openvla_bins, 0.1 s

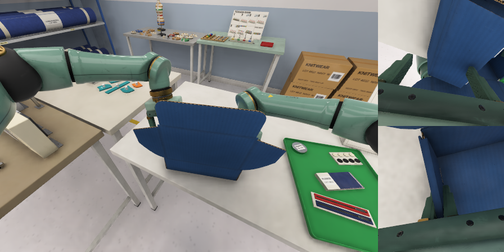R 174 116 530, -7 92 38, -98 -13 12, 9. L -63 25 501, 15 90 40, 98 -8 -20, 100. Base. Head 7 44. Camera 1288, 0 -72 -69

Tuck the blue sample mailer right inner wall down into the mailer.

128 128 128 128 128 128 1 128 136 136 129 124 136 233 128 128 128 128 128
